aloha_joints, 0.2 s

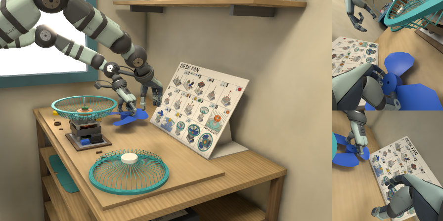R joints 134 23 11 87 1 -17 -40, 618 -241 164, 0 0 -100, 91 41 0, 59, tips 12 3 104, 20 75 105, 5 75 105, -8 34 55. L joints 102 -7 9 46 -28 -32 -40, 632 -10 55, 0 0 -100, -38 92 0, 25, tips 13 -14 90, 13 -66 91, 5 -37 55, -8 -34 50. Torso joints 703. Base. Camera 119 -1154 469, 50 81 -30, 86 -52 4
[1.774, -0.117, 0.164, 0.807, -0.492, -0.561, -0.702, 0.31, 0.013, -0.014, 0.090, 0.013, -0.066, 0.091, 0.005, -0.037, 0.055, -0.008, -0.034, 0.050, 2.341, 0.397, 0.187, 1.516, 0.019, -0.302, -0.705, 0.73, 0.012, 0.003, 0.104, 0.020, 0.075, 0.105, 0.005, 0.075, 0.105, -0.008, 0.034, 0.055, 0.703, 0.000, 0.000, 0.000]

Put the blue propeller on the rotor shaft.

[1.773, -0.117, 0.164, 0.805, -0.492, -0.562, -0.702, 0.13, 0.013, -0.020, 0.089, 0.014, -0.059, 0.090, 0.005, -0.037, 0.054, -0.008, -0.034, 0.049, 2.341, 0.397, 0.187, 1.517, 0.019, -0.301, -0.705, 0.73, 0.012, 0.004, 0.104, 0.020, 0.075, 0.105, 0.005, 0.075, 0.105, -0.008, 0.034, 0.055, 0.703, 0.000, 0.000, 0.000]
